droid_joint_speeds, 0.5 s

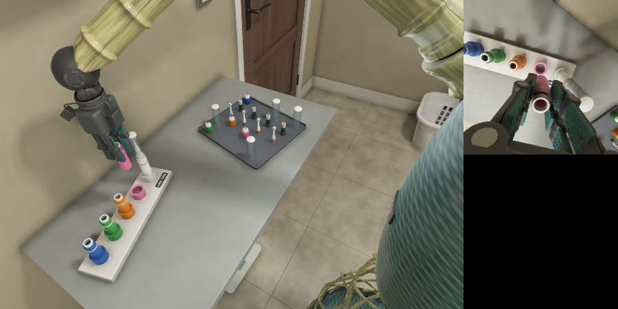R joints 126 2 37 81 -36 -58 33, 825 56 214, -1 0 -100, 19 -98 0, 23. Torso joints 663. Base. Camera 290 367 724, 37 -59 -72, -88 -46 -7

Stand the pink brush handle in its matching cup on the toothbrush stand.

[-0.14, -0.05, -0.05, -0.01, -0.05, 0.14, 0.04, 0.99, 0.002, 0.000, 0.000, 0.000]
